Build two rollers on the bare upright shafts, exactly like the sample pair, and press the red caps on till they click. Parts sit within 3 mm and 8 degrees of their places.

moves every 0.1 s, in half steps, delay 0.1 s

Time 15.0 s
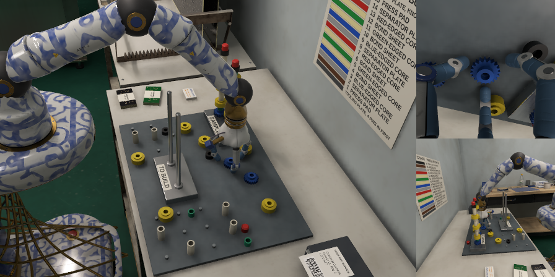C542 R528722474500600501485499599056t500467647i534519647m468518647e467606470

Rt500505500i500501500m505498500
Rt500505500m505498500
Rt500505500m505497500
Rt500505500
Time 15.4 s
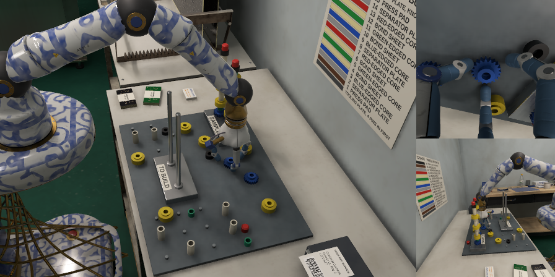C542 R528722474500600501485499599051t500474647i534519647m470518647e467606470

Rt500505500m505497500
R499504498498500501500t500505500m506497499
Rt500505500
Rt500505500m506496499
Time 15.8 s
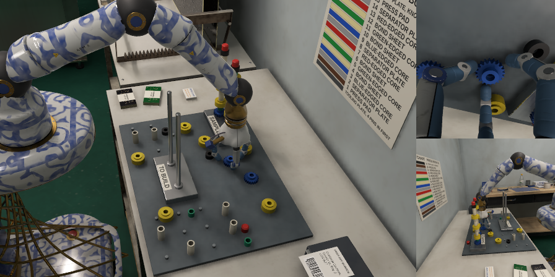C542 R528722474500600500485500599045t500480647i534520646m472516647e467606470

Rt500505500m505497500
R497504499t500505500m504497500
Rt500506499m504497500
Rt500506499m505497500
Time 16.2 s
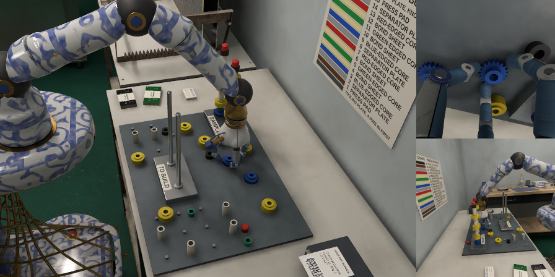C542 R528722473500600500485500599038t500484647i534521646m478513647e467606470

Rt500506499m505497500
Rt500501500m505498500
Rt500499500m506498500
hold
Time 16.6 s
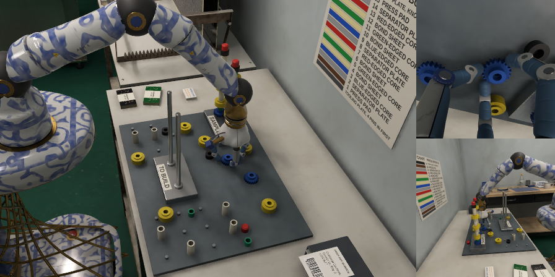C542 R528722474501600500485500599034t500487647i534520647m479511647e467606470

Rm507498499
Rt500503499i496498500m506498498
Rt500507497i491495498m511495495
Rt500511495i485492496m516492492
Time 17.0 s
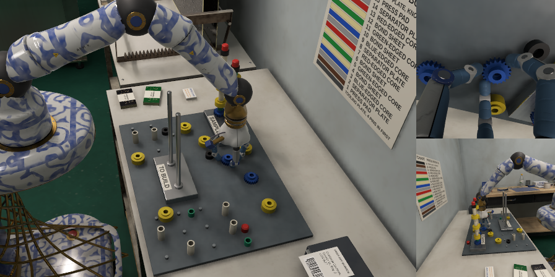C542 R528722474500600500485500599031t500489646i533520646m481509647e467606470

Rt500510495i486491496
Rt500508496m513495494
hold
Rm513497495
Ri487490496
hold
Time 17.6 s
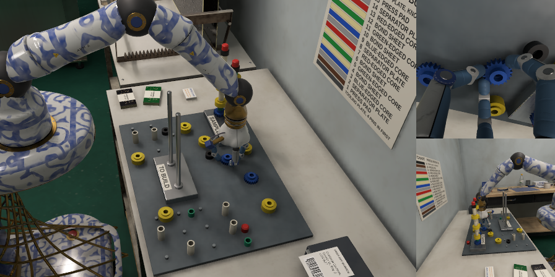C542 R528722474500600500485500599028t500491645i533520646m483507646e467606470

R499498498
R499474498m513498494
R497444497
R490418491
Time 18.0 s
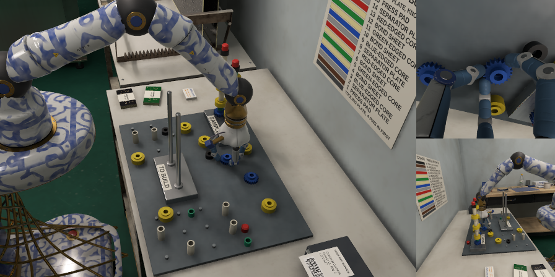C542 R528718474500600500485500599028t500491645i535517646m484508646e465602470

R486404487i484494496m511497495
R481396482
R479396481
R478398479e453442492
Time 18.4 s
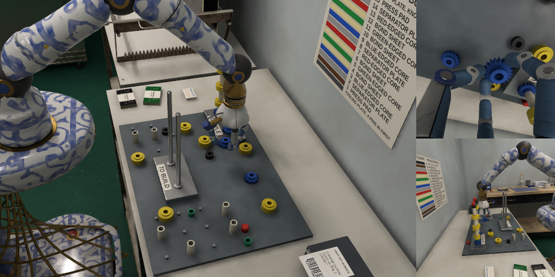C542 R524697471501600500485500599028t500491645i535518646m484509645e455587467

R477400477e452446494
R475400478501502502500
R473398477
R472400475501504502500
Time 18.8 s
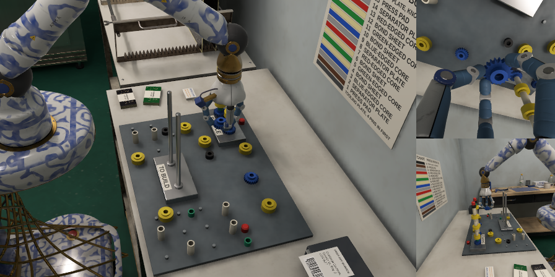C542 R519675466501600500486500599028t500491645i535518646m484509645e444576465

R472402475t501506497i483494496
R469402472498502501500
R463404470498502501500
R459408465501504502500
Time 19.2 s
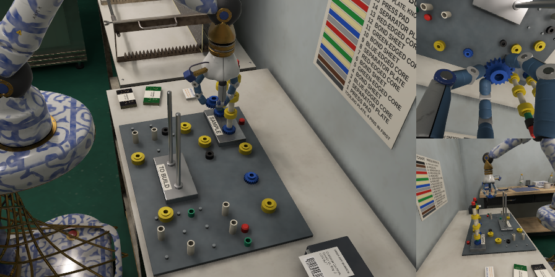C542 R512654460501600500488500599028t500491645i534519646m484508645e432567461

R456414462
R450426458
R444442456499502503500t501506497i484492495m512498496
R447470457
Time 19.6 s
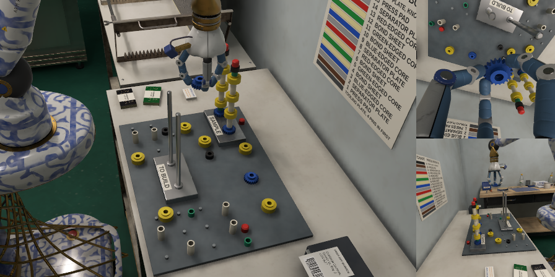C542 R502636452501600500489500599028t500491645i534519646m484508646e420561458

R457500464t501505497i483492495
R473522477
R488530488500502500500t501505498
R497520497t501505498i484493495m512498495
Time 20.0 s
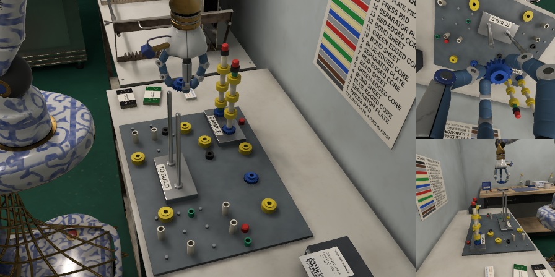C542 R494637445500600500490500600028t500491645i534519646m483509646e415560457

Rt501505498
Rt501505497
R500500500t501505497
R499504498t501505497
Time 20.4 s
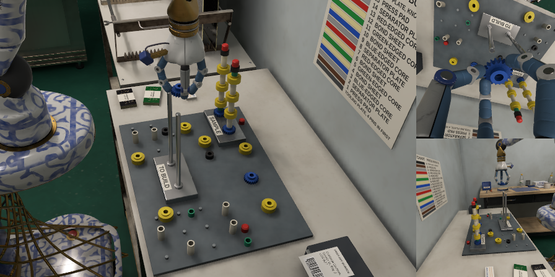C542 R494639445500600500491500600028t500491645i534519646m483509646e415560457

R497518493t501505498
R495534489t501504498
R493542488t501504498
R493540490t501505498
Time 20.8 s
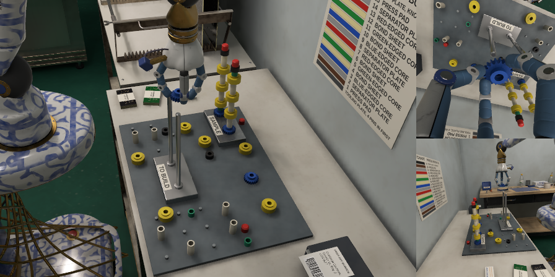C542 R493644444500600500491500600028t500491645i534519646m483509646e416560456

R497530493t501505498i483493495
R499520498t501505498
Rt501504497
Rt501504497m512499495
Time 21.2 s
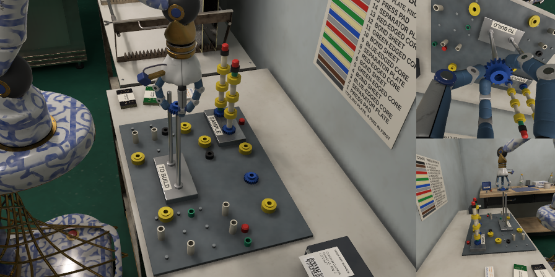C542 R492650442500600500491500600028t500491645i534520646m483509646e417560456

Rt501504498
Rt501504498
R500500500t501504498
R499504498t501504498
